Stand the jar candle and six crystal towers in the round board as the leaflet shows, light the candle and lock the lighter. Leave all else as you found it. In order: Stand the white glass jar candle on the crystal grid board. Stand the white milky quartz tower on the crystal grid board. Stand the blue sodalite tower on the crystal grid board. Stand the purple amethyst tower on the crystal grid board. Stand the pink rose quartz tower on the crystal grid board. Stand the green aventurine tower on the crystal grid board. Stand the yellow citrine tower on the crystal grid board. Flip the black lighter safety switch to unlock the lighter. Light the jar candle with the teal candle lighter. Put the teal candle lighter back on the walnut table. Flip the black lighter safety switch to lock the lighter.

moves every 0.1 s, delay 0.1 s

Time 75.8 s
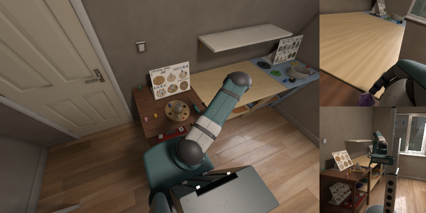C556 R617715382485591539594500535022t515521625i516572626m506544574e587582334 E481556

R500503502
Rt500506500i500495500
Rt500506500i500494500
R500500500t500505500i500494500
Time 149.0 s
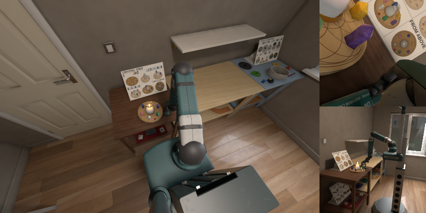C556 R528723395524597510461500592020t515523624i515571626m506544565e531583353 E481556

R500498500t500497500i500503500
R500496500t500495500i500504500
R500488500500501501500t500483500i500517500m500499504
R500481499500502502500t500474500i500526500m500498507
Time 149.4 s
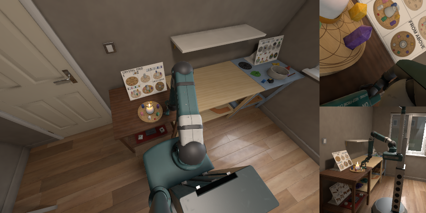C556 R528720395523597510462500592030t515516625i515578626m506545564e531581352 E481556

R501486497500506505500t500477500m500498508
R501495495500511508500t500487499i500512499m500500506
R501499495500513510500
R502499494500513510500m500501502
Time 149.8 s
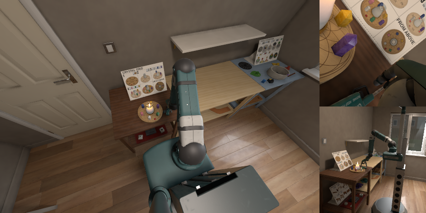C556 R528716393514599507475497597063t515494624i515600625m506544573e532577351 E481556

R502499493499513510500
R502500494500513510500m500500501
R501500494500513510500
R501500493500514511500
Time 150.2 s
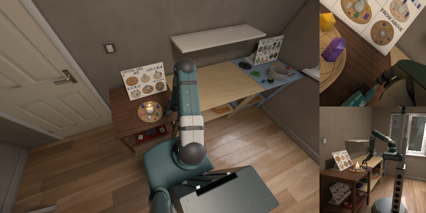C556 R528716390500600505496495600064t515493624i515600625m506544574e534577351 E481556

R502500493500514511500
R502501493500513510500
R502500493500513510500
R501500493500513510500
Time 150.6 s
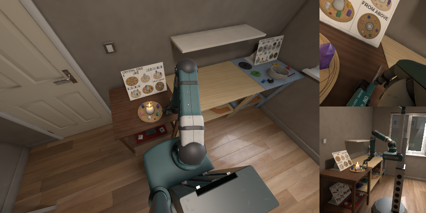C556 R528716387485599507517496598064t515493624i515600625m506544574e535578351 E481556

R501500494500512509500
R501500495500511509500
R501500495500509507500
R501500496500507505500
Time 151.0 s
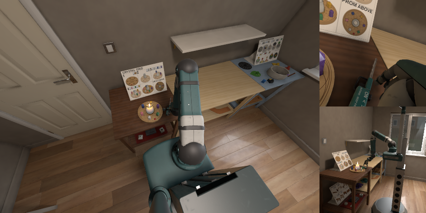C556 R528716385474596510534499594064t515493624i515600625m506544574e536579351 E481556

R501500498500504503500
hold
hold
R500507499500499499500
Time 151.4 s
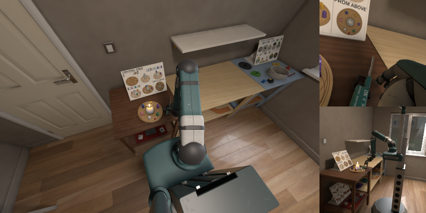C556 R528716384472595511537500593064t515493624i515600625m506544574e536579352 E481556

R500514499
R500516500500499499500
R500514500
R500508500
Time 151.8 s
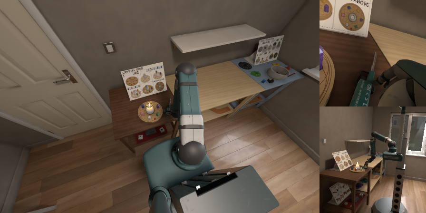C556 R528722384473596511536500593064t515493624i515600625m506544574e536585354 E481556

hold
hold
hold
hold
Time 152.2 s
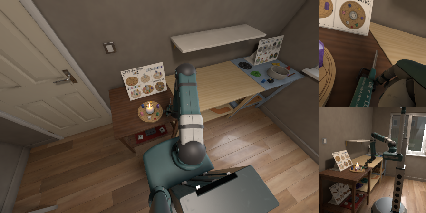C556 R528723384473596511536500593064t515493624i515600625m506544574e536586355 E481556

Rt500507500i500496500
Rt500513500i500490500
Rt500513500i500490500
hold
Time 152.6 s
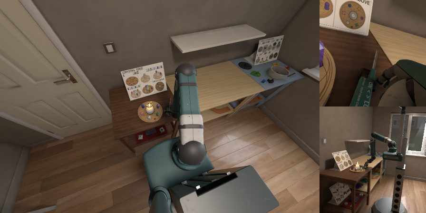C556 R528723384473596511536500593050t515503624i515593625m506544574e536586355 E481556

Rt500502501i500499501
Rt501504501i501496501m500500497
Ri501495501
Rt500506500i501494500m500500497
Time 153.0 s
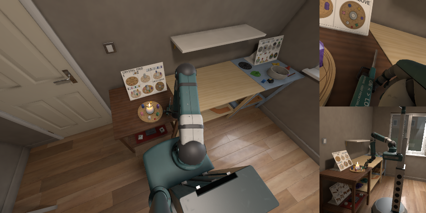C556 R528723384473596511536500593047t516505625i515591626m506544572e536586355 E481556

Rm500500497
Rt499506500i500496500m500500497
Rt500506500i500495500m500500497
Rt500508500i500493500m500500497
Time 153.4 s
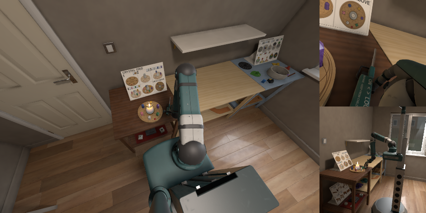C556 R528723384473596511536500593043t515508625i515588626m506544568e536586355 E481556

Rt501509499i500492500m500500497
Ri500492500m500500497
Rt500510499i500491500m500500497
Ri500490500
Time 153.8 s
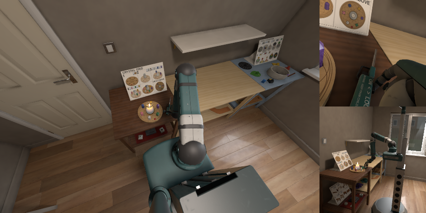C556 R528723384473596511536500593042t515509624i515588626m506544565e536586355 E481556

Rt500510500i501490500m500501498
hold
R500500500499499499500
R501499500499494495500
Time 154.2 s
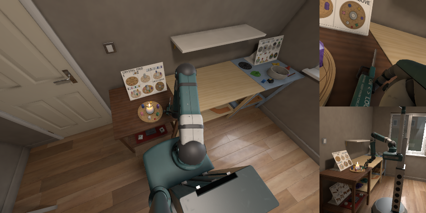C556 R528723384473596510535500594043t515509624i515588626m506545563e536586354 E481556

R502499500499489491500
R503499500499487489500
R503499501498486489500
R503499501498486489500
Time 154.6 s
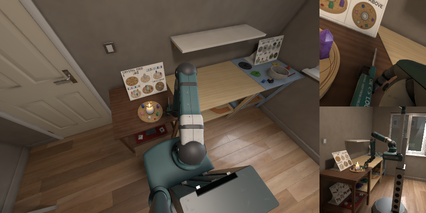C556 R530723384487599504517498598043t515508625i515588626m506545563e536584354 E481556

R503499500499487490500
R502500500499492494500
hold
hold
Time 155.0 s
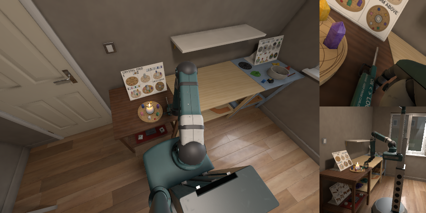C556 R531723384496600502505498600043t515509625i515588626m506545563e536583353 E481556

hold
R500499499t500505500i500495500
Rt501500500i500499500
R500499500t500498500i500502500
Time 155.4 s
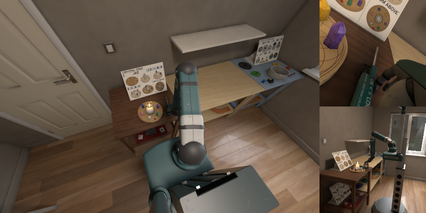C556 R531722384496600502505498600043t515508625i515588626m506545563e536582353 E481556

R500497500t500496500i500504500
R501488499500501500500t499487500i500510500m500499503
R503478498501502501500t500481498i501516498m500499507
R509469496501507503500t500485498i500512498m500498507
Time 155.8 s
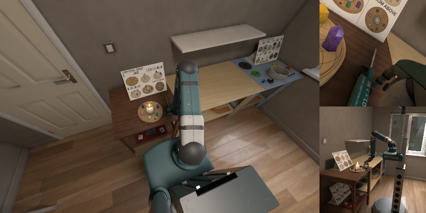C556 R532717383495600502506498600061t515495624i515600625m506544566e536577351 E481556

R515465493500512506500m500499507
R518465491500514507500m500500505
R518467491501515507500
R517468492501514507500m500501502
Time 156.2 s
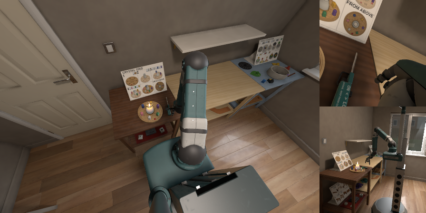C556 R538702380486599505526498597072t515488623i515605624m506543573e541563342 E481556

R516470492501513506500
R514475492501511505500
R511481494501509504500
R506490497500505503500
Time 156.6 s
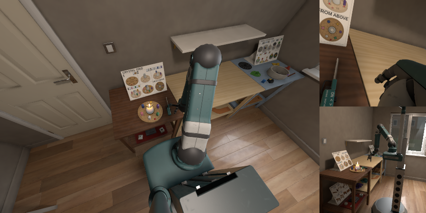C556 R543691377479597510542500591072t515488623i515605624m506544574e544553332 E481556

hold
R501500501500500500500
hold
hold
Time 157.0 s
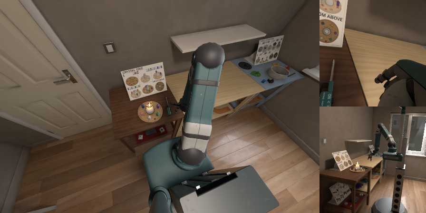C556 R544690377478597510544500590072t515488623i515605624m506544574e544553331 E481556

hold
hold
hold
hold
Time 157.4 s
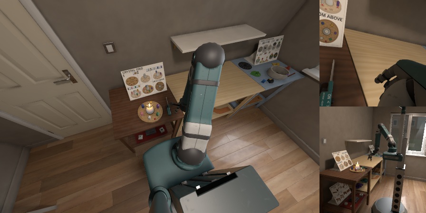C556 R544690377478597510544500590072t515488623i515605624m506544574e544553332 E481556

hold
hold
hold
hold
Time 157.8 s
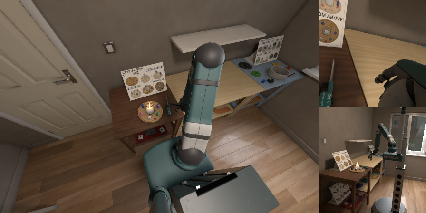C556 R544690377478597510544500590072t515488623i515605624m506544574e544553332 E481556

hold
hold
hold
hold
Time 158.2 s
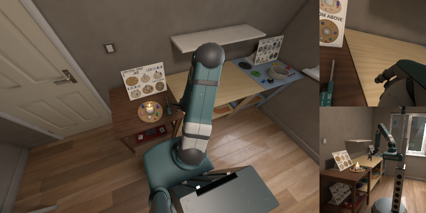C556 R544690377478597510544500590072t515488623i515605624m506544574e544553332 E481556

hold
hold
hold
hold
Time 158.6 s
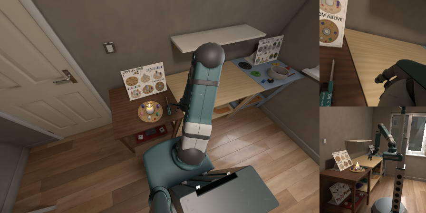C556 R544690377478597510544500590072t515488623i515605624m506544574e544553332 E481556

done
